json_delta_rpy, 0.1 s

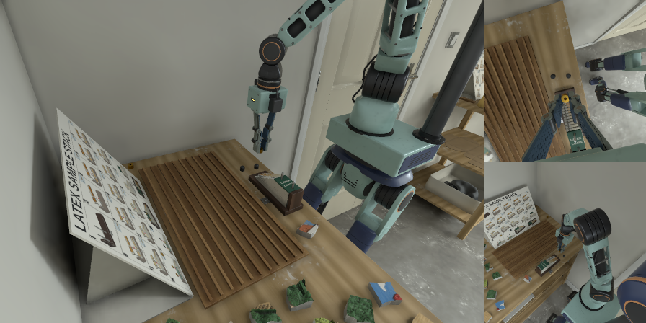R 371 -123 116, 1 -1 -100, -100 1 -1, 16. Base. Camera 832 460 533, -47 -69 -55, -85 52 7

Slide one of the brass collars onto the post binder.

{"arm": {"position": {"x": 1.3, "y": 21.8, "z": 5.5}, "grip": 0.07}}
